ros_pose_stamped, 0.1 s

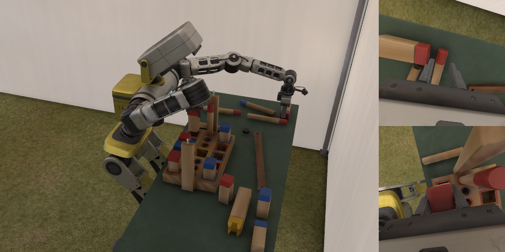R 197 104 165, 0 36 -93, 100 -2 -1, 45. L 594 391 67, 0 -1 -100, -1 -100 1, 36. Base. Camera 641 -1367 1162, -25 78 -57, 95 30 0
right_pose: {position: {x: 0.1975, y: 0.1044, z: 0.1645}, orientation: {x: -0.701, y: -0.689, z: -0.130, w: 0.131}}
right_gripper: {position: 0.0446}
left_pose: {position: {x: 0.5945, y: 0.3905, z: 0.0665}, orientation: {x: 1.000, y: -0.004, z: -0.002, w: 0.003}}
left_gripper: {position: 0.0356}
base: {forward: 0.0000, left: 0.0000, turn_left: 0.000}

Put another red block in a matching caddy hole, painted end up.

right_pose: {position: {x: 0.1953, y: 0.1061, z: 0.1495}, orientation: {x: -0.698, y: -0.690, z: -0.133, w: 0.134}}
right_gripper: {position: 0.0316}
left_pose: {position: {x: 0.5952, y: 0.3902, z: 0.0653}, orientation: {x: 1.000, y: -0.005, z: 0.001, w: 0.002}}
base: {forward: 0.0001, left: 0.0000, turn_left: 0.000}
